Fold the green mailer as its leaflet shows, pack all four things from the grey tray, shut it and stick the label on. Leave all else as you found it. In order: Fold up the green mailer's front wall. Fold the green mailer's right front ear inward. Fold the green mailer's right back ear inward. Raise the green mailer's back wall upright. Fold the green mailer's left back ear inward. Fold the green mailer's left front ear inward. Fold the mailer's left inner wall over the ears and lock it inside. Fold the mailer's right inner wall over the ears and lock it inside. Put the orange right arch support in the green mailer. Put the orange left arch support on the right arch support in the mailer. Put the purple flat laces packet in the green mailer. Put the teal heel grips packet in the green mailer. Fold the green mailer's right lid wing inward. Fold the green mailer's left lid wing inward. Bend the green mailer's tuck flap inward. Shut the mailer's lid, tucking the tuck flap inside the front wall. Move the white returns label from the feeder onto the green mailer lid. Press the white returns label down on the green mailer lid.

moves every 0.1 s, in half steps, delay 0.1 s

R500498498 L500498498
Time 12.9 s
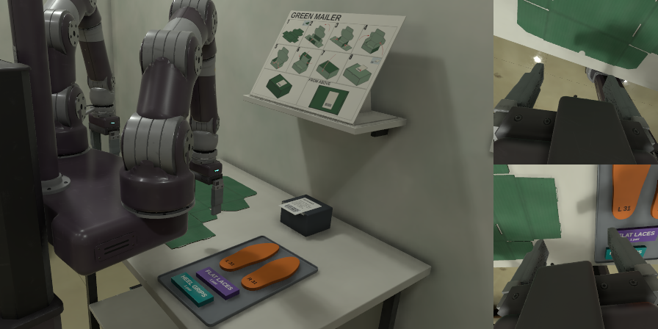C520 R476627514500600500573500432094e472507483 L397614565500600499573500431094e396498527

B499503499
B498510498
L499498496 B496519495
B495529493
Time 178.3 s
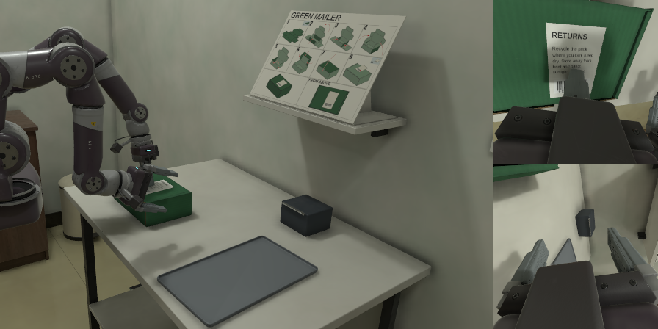C520 R452622527574534557527406521094e404534491 L429639571520597483552475418000e373530568

L469508478
L486518491
L496516499
L500506500
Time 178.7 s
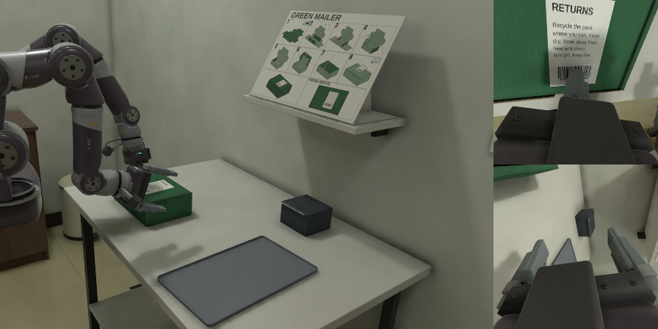C520 R452622527575534557527406521094e404534491 L424641567520597483552475418000e372528566

hold
hold
L488474513
L473446528502500500510
L456442550502500502509
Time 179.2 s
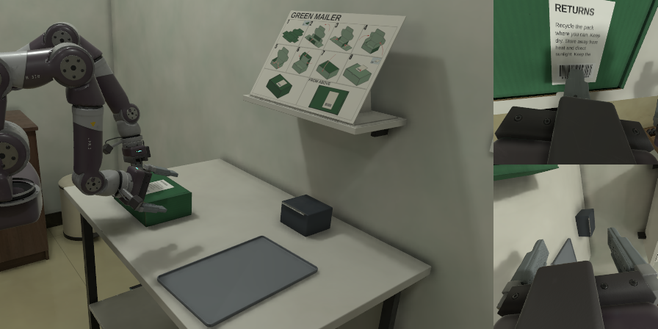C520 R452623527574534557527406521094e404534491 L422638569520597483552475418003e371527566

L442458565503500503515
L436468575503500503500
L436470575503500503530
L436470573503500505500
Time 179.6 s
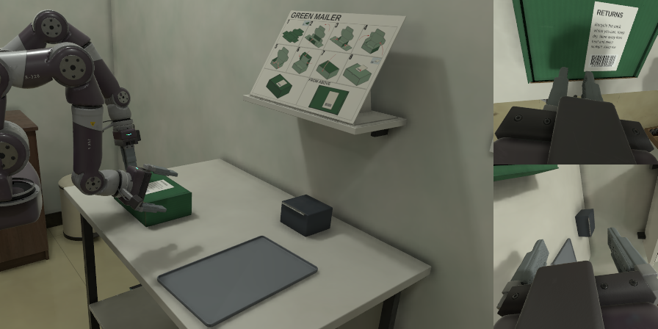C520 R452622527574534557527406521094e404534491 L411629583519597485552477418039e361519571

L436470573505500505517
L436470573
L436470575503500505534
L436470575503500505500
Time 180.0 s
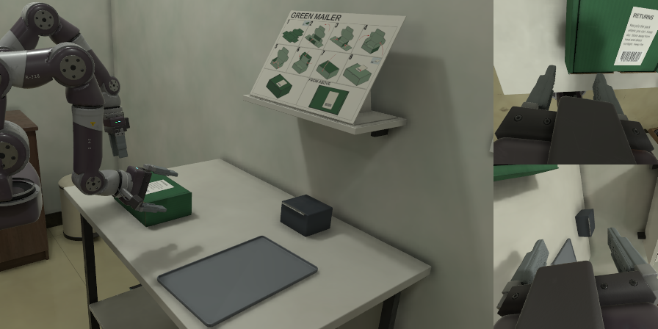C520 R452622527574534557527406521094e404534491 L398623598517598487552480417074e352515577

L441472570505500505500
L462482543
hold
L497496503
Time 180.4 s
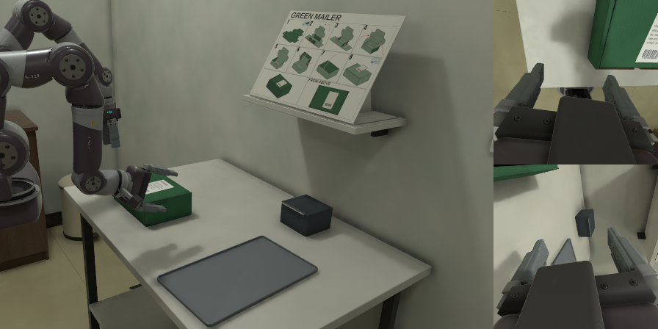C520 R452622527575534557527406521094e404534491 L389619610514598488553482417094e345513581

hold
hold
hold
hold
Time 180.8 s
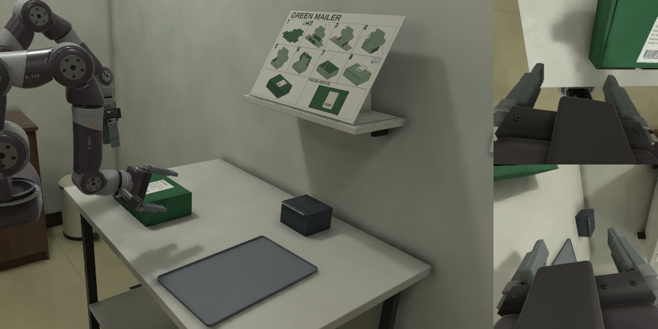C520 R452622527574534557527406521094e404534491 L389619610514598489553483417094e345513581

hold
hold
hold
hold
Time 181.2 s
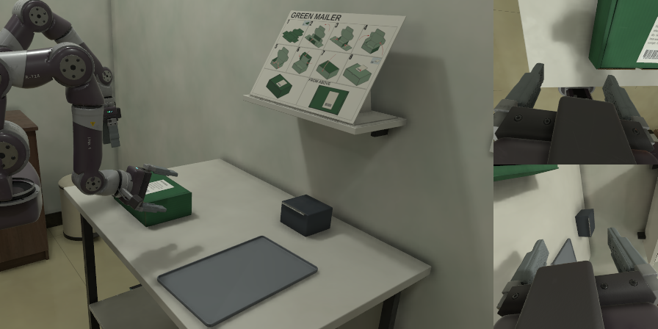C520 R452622527575534557527406521094e404534491 L389619610514598489553483417094e345513581

hold
hold
hold
hold
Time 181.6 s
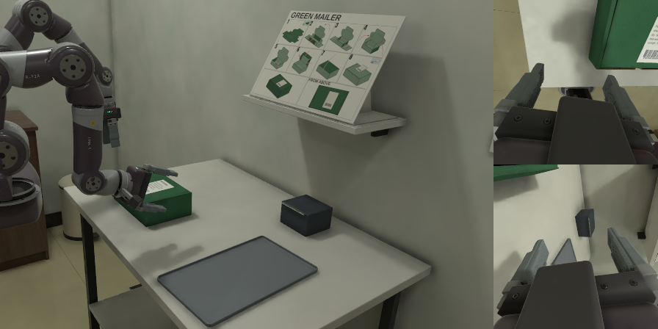C520 R452622527575534557527406521094e404534491 L389619610514598489553483417094e345513581

done
